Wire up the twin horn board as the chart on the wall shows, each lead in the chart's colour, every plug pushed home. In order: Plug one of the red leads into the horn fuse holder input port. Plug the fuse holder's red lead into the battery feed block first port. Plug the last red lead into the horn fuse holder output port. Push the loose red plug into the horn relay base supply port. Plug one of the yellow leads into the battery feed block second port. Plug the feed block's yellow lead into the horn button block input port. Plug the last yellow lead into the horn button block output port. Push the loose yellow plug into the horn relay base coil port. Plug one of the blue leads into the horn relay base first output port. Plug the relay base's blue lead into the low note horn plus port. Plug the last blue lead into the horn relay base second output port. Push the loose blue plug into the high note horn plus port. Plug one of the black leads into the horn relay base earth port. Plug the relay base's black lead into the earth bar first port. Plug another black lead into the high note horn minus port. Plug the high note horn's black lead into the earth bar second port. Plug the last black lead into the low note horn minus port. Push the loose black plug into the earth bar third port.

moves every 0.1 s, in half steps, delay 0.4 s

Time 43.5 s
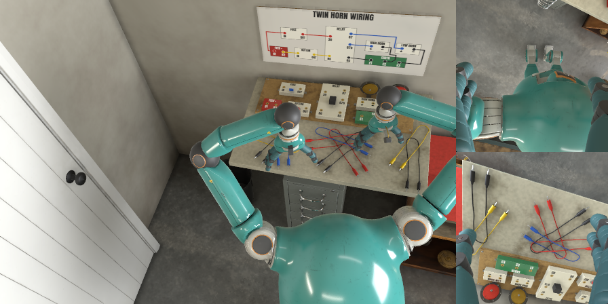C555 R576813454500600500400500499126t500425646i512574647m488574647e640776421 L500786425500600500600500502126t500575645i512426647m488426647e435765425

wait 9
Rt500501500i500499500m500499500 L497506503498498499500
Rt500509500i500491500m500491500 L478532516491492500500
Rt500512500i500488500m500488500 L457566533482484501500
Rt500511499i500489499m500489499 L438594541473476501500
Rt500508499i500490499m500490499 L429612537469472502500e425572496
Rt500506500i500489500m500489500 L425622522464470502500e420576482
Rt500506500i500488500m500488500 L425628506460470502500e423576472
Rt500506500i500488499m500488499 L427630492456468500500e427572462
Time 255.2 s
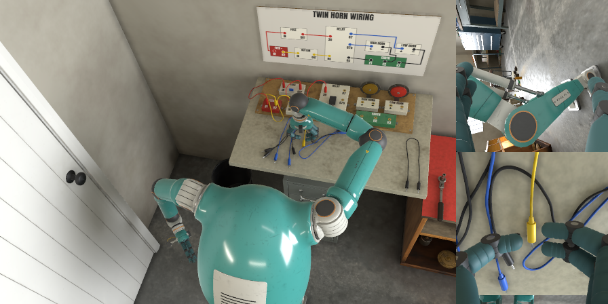C555 R516864503505600500598495483019t500482629i512518630m488517630e573817459 L378973422541537417480593531126t500575645i512426647m488426647e364878466

R500528500
R500518500
R500512500
R500508500
Rt500499501
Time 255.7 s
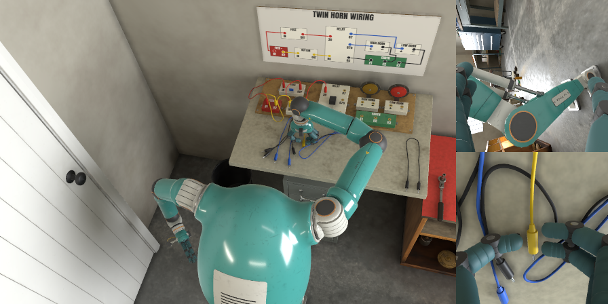C555 R516871503504600499598496480019t500482629i512518630m488517630e574821459 L378973422541537417480593531126t500575645i512426647m488426647e364878465

Rt500499502
Rt500498502
Rt500502502i500496500m500496500
Rt500503501
Ri500495500m500495500
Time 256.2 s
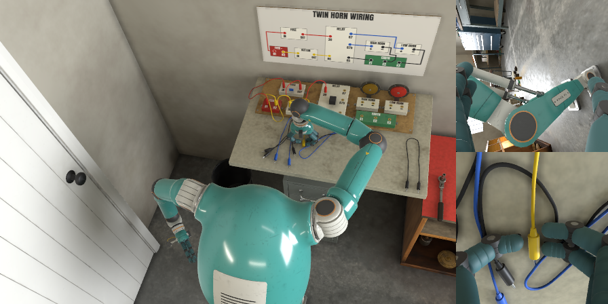C555 R516872503504600500598496480018t500482628i512518630m488517630e574822458 L378973422541537417480593531126t500575645i512426647m488426647e364878465

Rt500503501i500495500m500495500
Ri500495500m500495500
Rt500502501i500495500m500500501
Rt500497501i500495500m500501500
Rt500499501i500499500m500499500
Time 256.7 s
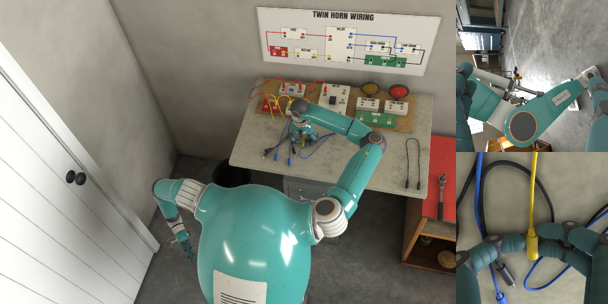C555 R516872503503600500598497480010t500486628i512513630m488512630e574822458 L378973422541537417480593531126t500575645i512426647m488426647e364878465

Rt500502500i500498499m500497499
R500508500t500504499m500496498
Ri500498499
Rm500496499
hold
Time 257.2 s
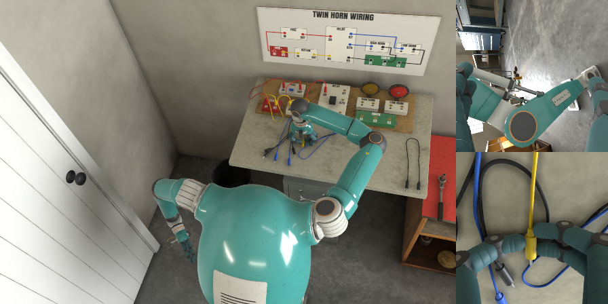C555 R516872503504600500598496480007t500486628i512509630m488511630e574821458 L378973422541537417480593531126t500575645i512426647m488426647e364878465

hold
hold
R501498498
R501488498
R502476501
R502470501
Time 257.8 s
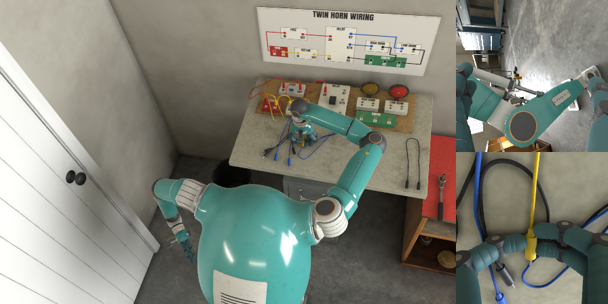C555 R516872503504600500598496480006t500487628i512509630m488510630e574822459 L378973422541537417480593531126t500575645i512426647m488426647e364878465

R500480500
hold
hold
hold
hold
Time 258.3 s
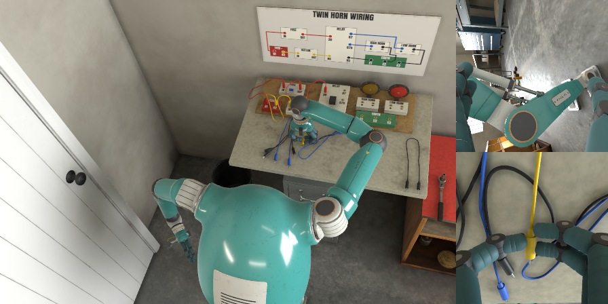C555 R516867503504600499598496480006t500486629i512509630m488510631e573819459 L378973422541537417480593531126t500575645i512426647m488426647e364878466

Re501480498
Re502460496
Re501446494
Re496440494
Re494438493
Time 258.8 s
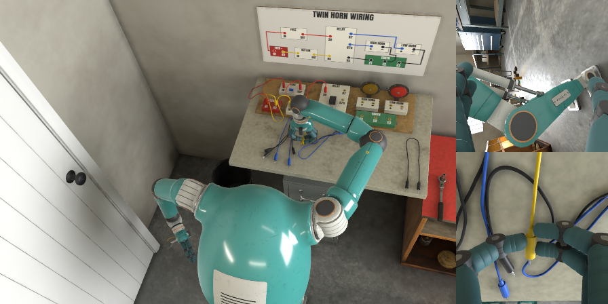C555 R516867503504600499598496480006t500486629i512509630m488510631e573817458 L378973422541537417480593531126t500575645i512426647m488426647e364878465

Re488440493
Re486440492
Re484446493
Re479444493
Re477446492
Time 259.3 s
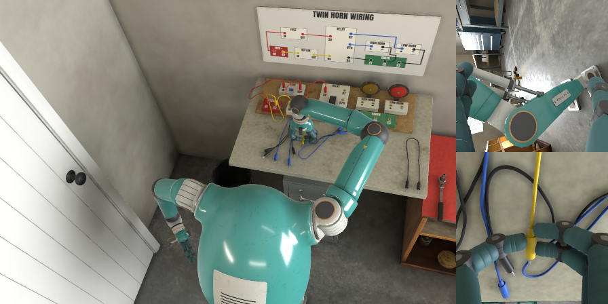C555 R516867503504600500598496480006t500486629i512509630m488510631e572802457 L378973422541537417480593531126t500575645i512426647m488426647e364878465

Re475448491
hold
hold
hold
hold
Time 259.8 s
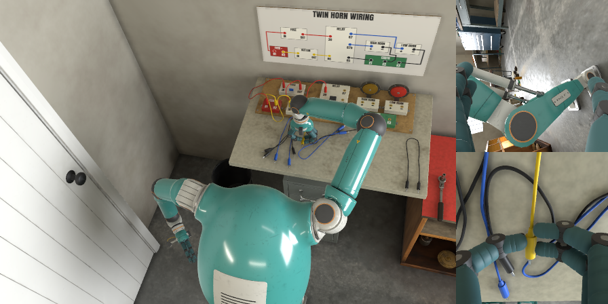C555 R516867503504600500598496480006t500486629i512509630m488510631e567787455 L378973422541537417480593531126t500575645i512426647m488426647e364878466

R510476493504492502500t500504498i500496498m500496498e513482481
R519452487511480505500t500506497i500495497m500494497
R525446483521468507500
R530456482528460510500i500495498
R530462487532456512500t500506497
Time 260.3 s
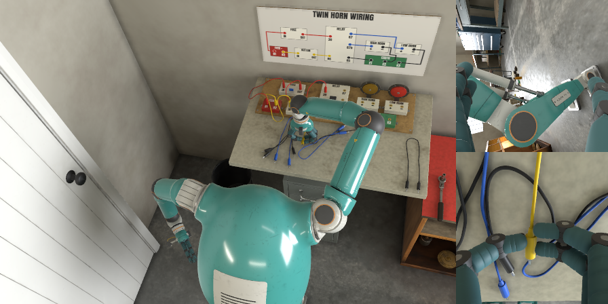C555 R517866503504600500598497482006t500486629i512509630m488510631e567785453 L378973422541537417480593531126t500575645i512426647m488426647e364878466

R532464488533456514500
R533466490534460517500
R536468494535464520500
R534470497536466522500
R532474501533470523500
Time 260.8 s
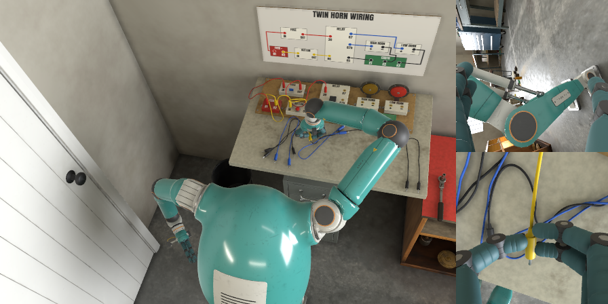C555 R524853499489596525598506519005t500487629i512509630m488509631e585783434 L378973422541537417480593531126t500575645i512426647m488426647e364878466

R532478507534474526500
R531480514536478527500
R530480522537482529500
R527484529537488529500
R525488542537496529500
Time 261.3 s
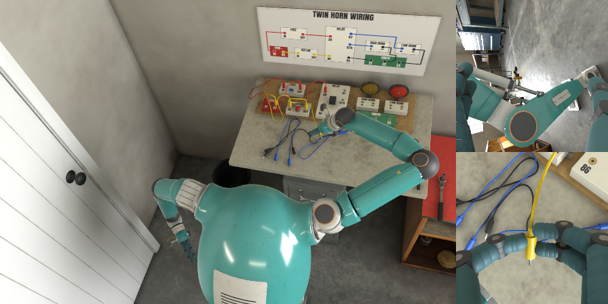C555 R532845500460579547586514549005t500487629i512509630m488509631e600793412 L378973422541537417480593531126t500575645i512426647m488426647e364878466

R521492553538504528500
R517502566539516521500
R510508577537524516500
R501512577529528508500
R496516573523530502500e478480569
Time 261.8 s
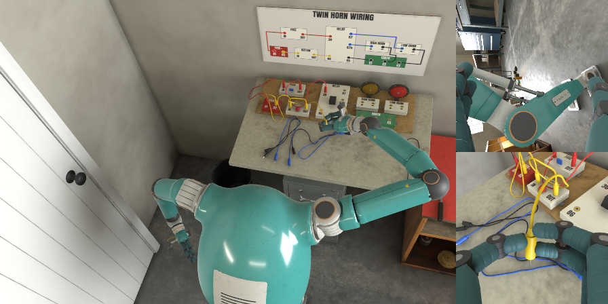C555 R539840509440545566578516560005t500487629i512509630m488509631e604802403 L378973422541537417480593531126t500575645i512426647m488426647e364878466

R491514570521530496500e470470579
R492528568516534488500e461472590
R489528565513534481500
R491534551508528482500
R492526534506518487500
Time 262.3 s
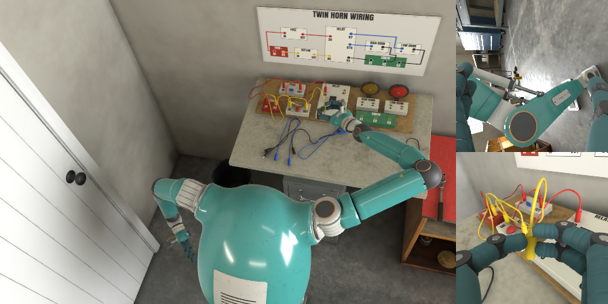C555 R540843530457523587590508542005t500487629i512509630m488509631e601803418 L378973421541537417480593531126t500575645i512426647m488426647e364878466

R496514514
R498504504
hold
hold
hold
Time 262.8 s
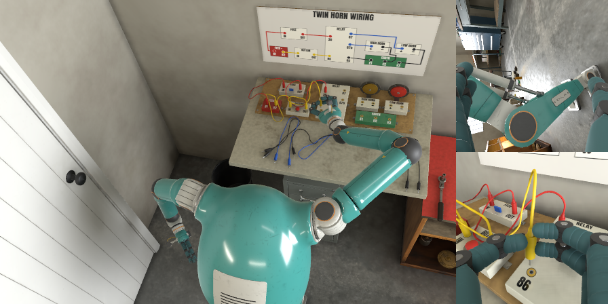C555 R538850541478520596597494523005t500487629i512509630m488509631e592800435 L378973422541537417480593531126t500575645i512426647m488426647e364878466

R501504498
R503510497497500501500
R503514497t500505498i500496498m500495498
R503514499499502502500
R501512503499502502500
R500512504
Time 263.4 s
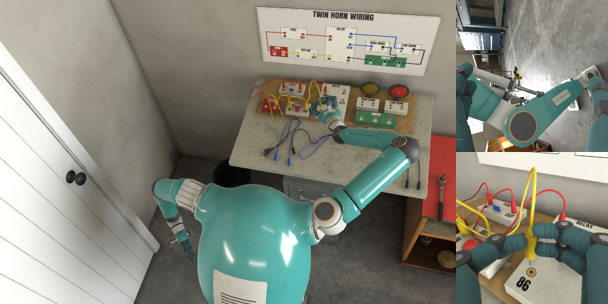C555 R539851541478520595597494523005t500487629i512509630m488509631e592801435 L378973422541537417480593531126t500575645i512426647m488426647e364878466

R498512504
R499512502t500504498i500497498m500496498
R501506498
R501504494
R502504490
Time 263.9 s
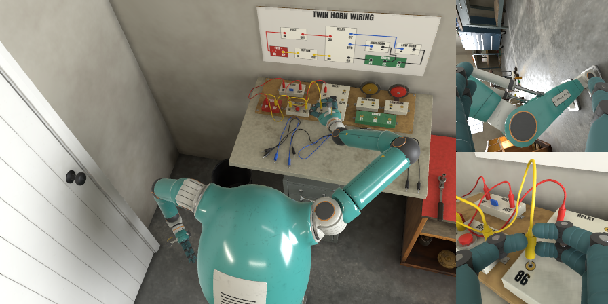C555 R539854542479521595597495523005t500487629i512509630m488510631e592803437 L378973422541537417480593531126t500575645i512426647m488426647e364878466

R502504490
R502504490i500497499
R502506490
R501506492
hold
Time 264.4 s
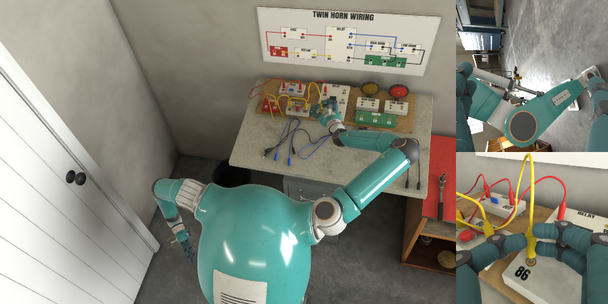C555 R539855540479521595597495523005t500487629i512508630m488510631e592803436 L378973422541537417480593531126t500575645i512426647m488426647e364878466

hold
hold
R500510500499500502500t500508496i500494497m500493496
R502516501498500504500t500513492i500490494m500489493
R502522501t500516490i500487493m500486492
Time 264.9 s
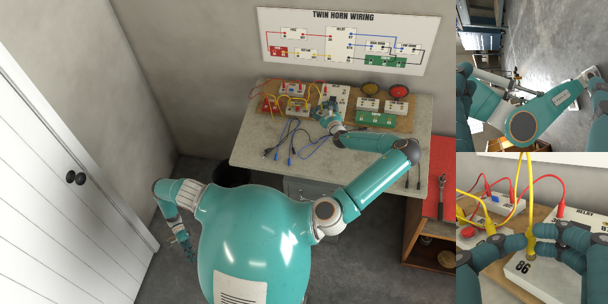C555 R539855539479521596597495522005t500487629i512508630m488509631e593803435 L378973422541537417480593531126t500575645i512426647m488426647e364878466

R501526498
R499526497496498500500
R499530497t500516489i500487492m500486492
R502536496494500499500
R502538496
R501532498
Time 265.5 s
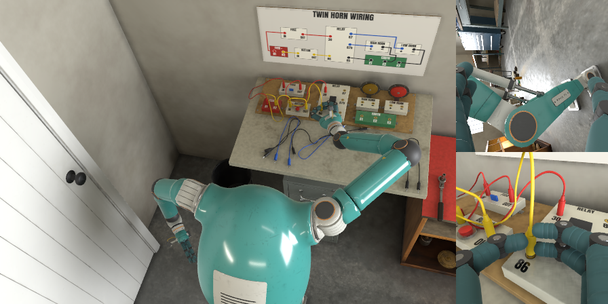C555 R539857539479520596597497522004t500488630i512508631m488509631e593805435 L378973422541537417480593531126t500575645i512426647m488426647e364878465

R501530498
R501518498
R501506498497500501500
R501502498
hold
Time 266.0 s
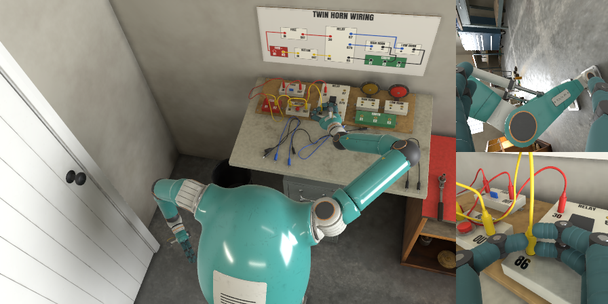C555 R539858539479520596597496522004t500488629i512508630m488509631e593806436 L378973421541537417480593531126t500575645i512426647m488426647e364878465

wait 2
Rt500511492i500492495m500491494
Rt500501497i500502498m500501497
Rt500494500i500509500m500507499
Rt500493501i500510500m500508500
Rt500494501i500509501m500507501
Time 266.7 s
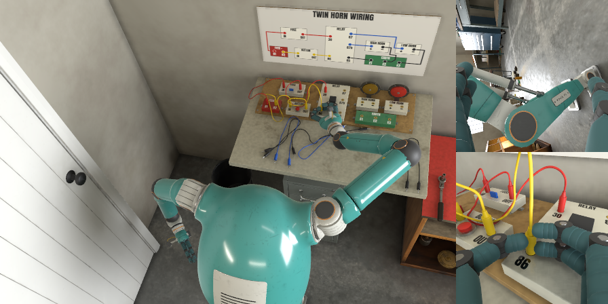C555 R539858539479521595597497522004t500488630i512508630m488509631e593805436 L378973422541537417480593531126t500575645i512426647m488426647e364878466

R500498500t500498501i500504501
Rt500500499i500501500m500501500
Rt500501500i500499500
hold
hold
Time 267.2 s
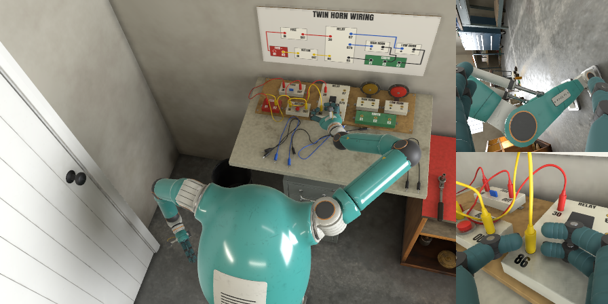C555 R539858539479522595597497522020t500481630i512519631m488518630e593805435 L378973422541537417480593531126t500575645i512426647m488426647e364878466

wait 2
R500492496
R502484490
R504474482
R505466474501498503500
R502466461504496511500
R495470452507494523500
R486478448507488538500
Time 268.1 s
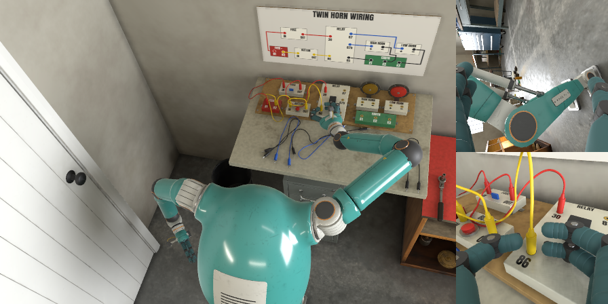C555 R540855537479521595597497522019t500482630i512518630m488518630e594803433 L378973422541537417480593531126t500575645i512426647m488426647e364878466

R480484445502482549500
R476490441488476547500
R471492441473472541500
R471492446462472531500
R473494453455472522500
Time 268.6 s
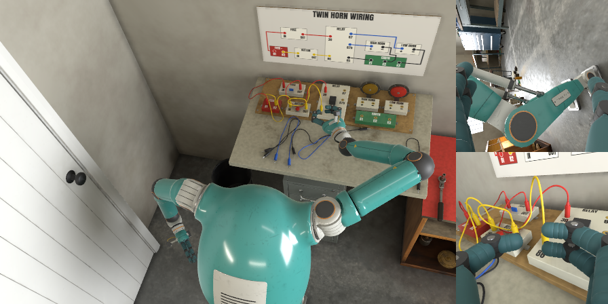C555 R537847525466510594593521531019t500482630i512518630m488518630e601807420 L378973422541537417480593531126t500575645i512426647m488426647e364878466

R475496463455474513500
R478500466454476506500
R476500470454478501500e496486505
R473500471452476499500
R475504472452478494500
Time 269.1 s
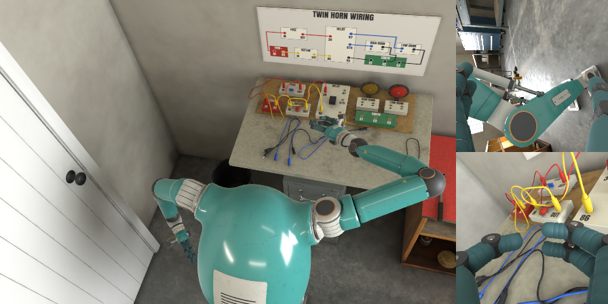C555 R529846511441527576574556538019t500482630i512518630m488518630e604807407 L378973422541537417480593531126t500575645i512426647m488426647e364878466

R477502472453478492500
R476504474452478490500
R477506477455480487500
R477506479456480485500
R477508479457482483500
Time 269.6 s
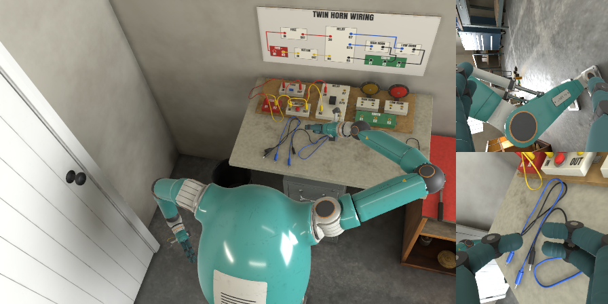C555 R523847502429555544569568525019t500482630i512518630m488518630e602803412 L378973422541537417480593531126t500575645i512426647m488426647e364878466

R474508480459484480500e461478568
R470510478458484477500e454472569
R470512478461486474500
R470514478464486469500
R467516477468490464500
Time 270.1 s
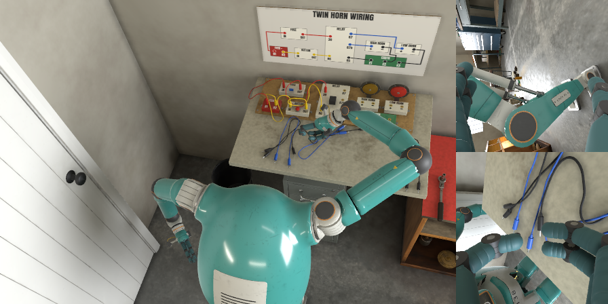C555 R516849495434575506575565510019t500482630i512518630m488518630e595799429 L378973422541537417480593531126t500575645i512426647m488426647e364878466

R462518477475494458500
R464520478485500454500
R464522478495506452500e427452538
R468522479508510453500
R470520483518514453500
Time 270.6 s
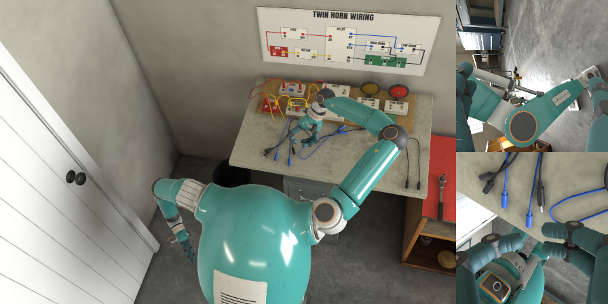C555 R508854488461588474591541501019t500482630i512518630m488518630e579792446 L378973422541537417480593531126t500575645i512426647m488426647e364878466

R476518485527516459500
R481518489531516465500
R486520492526514475500
R490520493521510483500
R495512498
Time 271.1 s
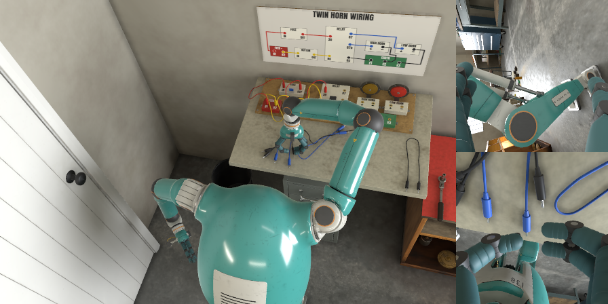C555 R501860483499599484600500492019t500482630i512518630m488518630e561779453 L378973422541537417480593531126t500575645i512426647m488426647e364878466

hold
R500500500500500500500
hold
R500504500
R501520498498496495500e481502509
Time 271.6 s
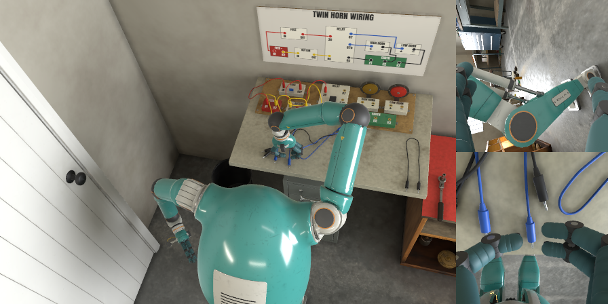C555 R499863482512599499598488484019t500482630i512518630m488518630e553773453 L378973422541537417480593531126t500575645i512426647m488426647e364878466

R501536498496492489500
R498534499498494490500
R498528499
R500518500
R502512501
R502508501t500499500
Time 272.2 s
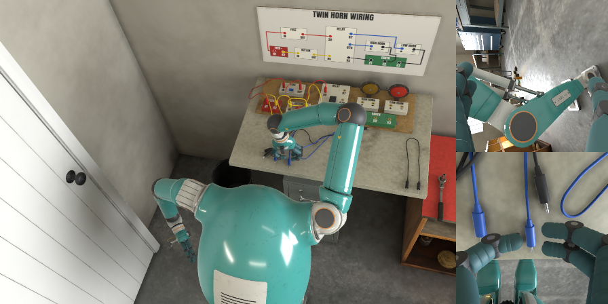C555 R499868482517599498598483487019t500482630i512518630m488518630e548775456 L378973422541537417480593531126t500575645i512426647m488426647e364878466

R503506499
hold
Rt500498502
hold
Rt500503501i500495500m500495500
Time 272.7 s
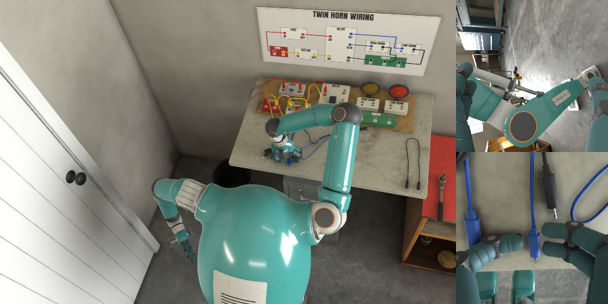C555 R499872482517598498598483488018t500483628i512518630m488518630e548776457 L378973422541537417480593531126t500575645i512426647m488426647e364878466

Rt500504501
R503506499i500495500m500495500
Rt500503501i500495500m500495500
Rt500503501i500495500m500495500
Rt500503501i500495500m500495500
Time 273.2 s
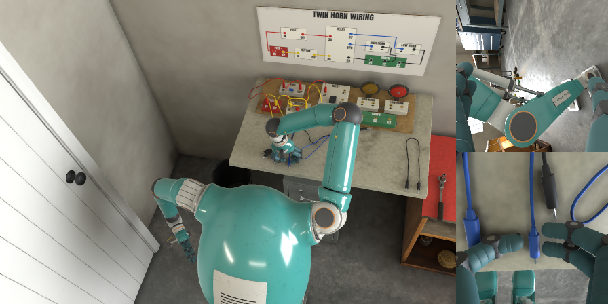C555 R499872482517599498598483487015t500484628i512515631m488515630e548776457 L378973422541537417480593531126t500575645i512426647m488426647e364878466

Rt500498501i500499500m500499500
Rt500500499i500499499m500498499
Rt500503499i500497498m500496498
hold
Rt500503500
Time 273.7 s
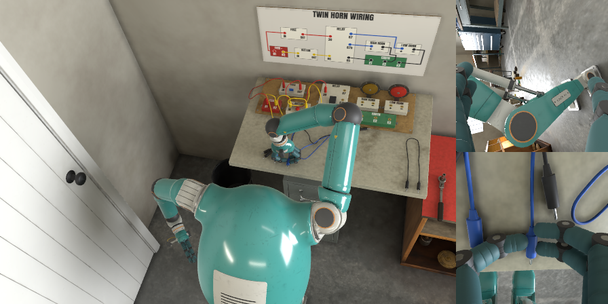C555 R499872482517599498598483487005t500487629i512510631m488510631e548776457 L378973422541537417480593531126t500575645i512426647m488426647e364878466

hold
hold
hold
R503496499
R503480499
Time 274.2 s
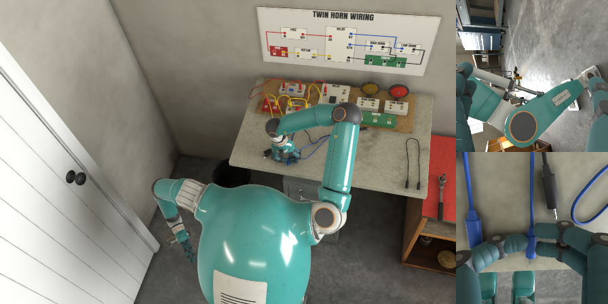C555 R499872482517598498598482487005t500487628i512509630m488510631e548776457 L378973422541537417480593531126t500575645i512426647m488426647e364878466

R513474495500500504500
R535484489501500512500
R553496484502500516500
R558502482502500516500e580504457
R556502481502500516500e578506451
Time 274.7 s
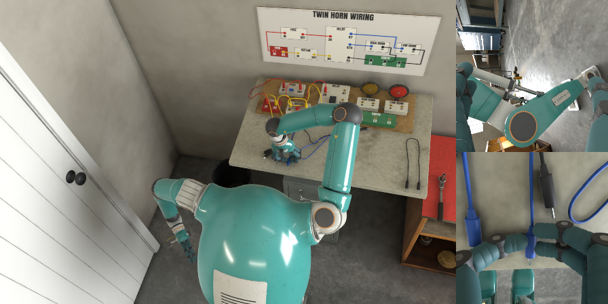C555 R499869482517598498598483488005t500487629i512509630m488510631e550775455 L378973422541537417480593531126t500575645i512426647m488426647e364878466

R556500483502500516500e580512448
R545508487501500513500e562516459
R523520493
R503524497
R497520501
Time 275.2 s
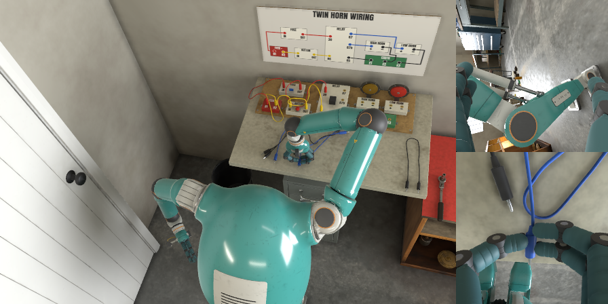C555 R513868477503600500599497487005t500487629i512509630m488510631e572776443 L378973422541537417480593531126t500575645i512426647m488426647e364878466

R500516500
hold
R500506500
R500498500
R500488500
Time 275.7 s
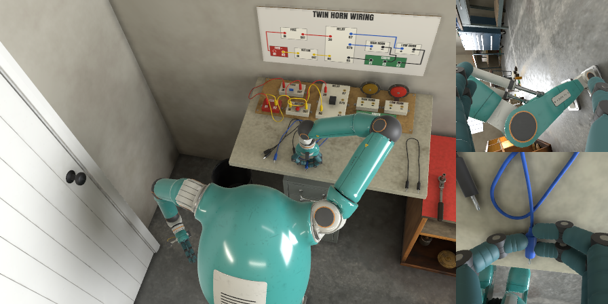C555 R517872476499600500599501488005t500487629i512508629m488509630e575779442 L378973422541537417480593531126t500575645i512426647m488426647e364878466

R500476500
R499474502
hold
R500496500
hold
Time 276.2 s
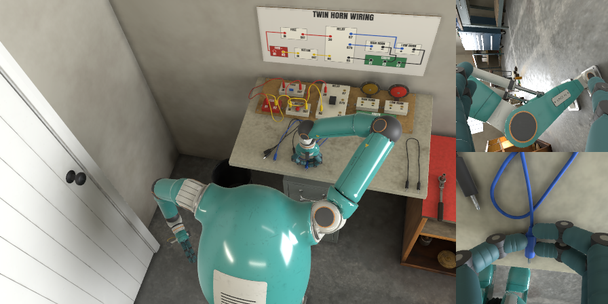C555 R517870476499600500599501487005t500487629i512509630m488509631e575778441 L378973422541537417480593531126t500575645i512426647m488426647e364878466

hold
R513502495
R527506492
R535506489
R531506490
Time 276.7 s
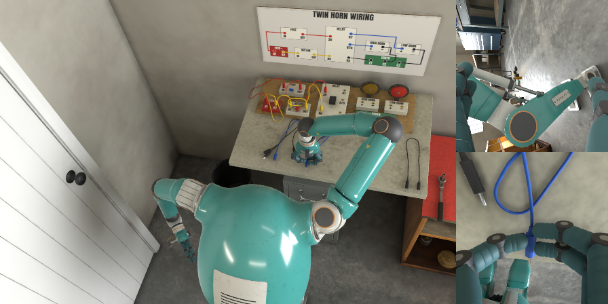C555 R517867476499600500599501487005t500487629i512509630m488509631e575777440 L378973422541537417480593531126t500575645i512426647m488426647e364878466

R518514493502500501500e512504488
R507520499
R500514500
R500506500
hold
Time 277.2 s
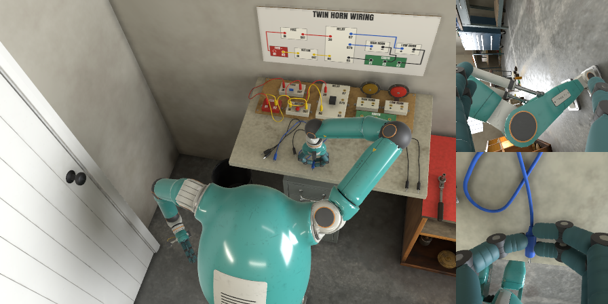C555 R524869474498600501599502487005t500487629i512509630m488509631e581779435 L378973422541537417480593531126t500575645i512426647m488426647e364878466

hold
R500508500t500502499i500499499m500499499
R500516500t500501500i500499500m500499500
Rt500498500i500502500m500502500
Rt500497501i500503501m500503501
Rt500495501i500505501m500504501
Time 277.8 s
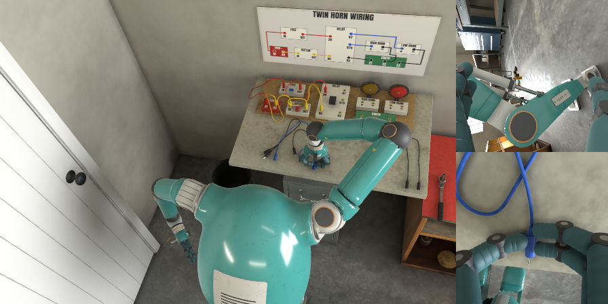C555 R524871474498600501599502487005t500487629i512509630m488509630e581780436 L378973422541537417480593531126t500575645i512426647m488426647e364878466

Rm500504501
Ri500504501m500505502
Rt500497502i500504502
Rt500499502m500504503
Rt500505502i500498502m500498502
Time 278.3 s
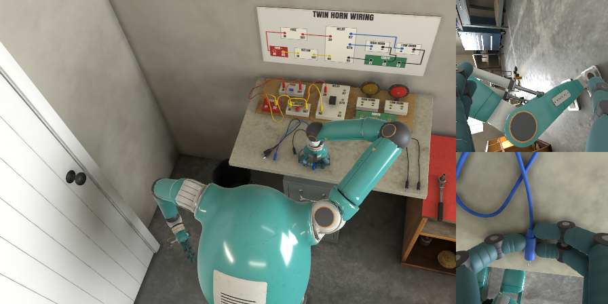C555 R524872474498600501599502487009t500484628i512511629m488511629e581780437 L378973421541537417480593531126t500575645i512426647m488426647e364878466

Ri500497502
Rt500505501m500497501
Rt500499500i500501500m500501500
Rt500501499i500499500m500499500
Rt500503498i500498499m500498499
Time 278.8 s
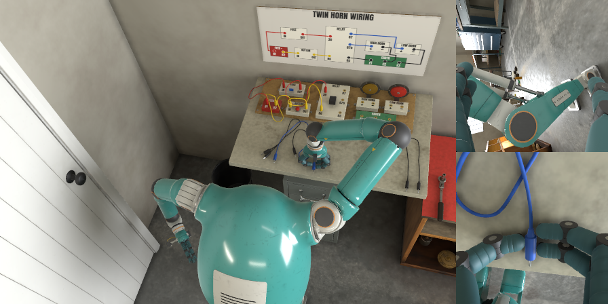C555 R524872474498600501599502487009t500486629i512512630m488511630e581780436 L378973422541537417480593531126t500575645i512426647m488426647e364878466

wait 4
R500502500
R500494500
R500482500
R500472500
R500476500t500503499m500497499
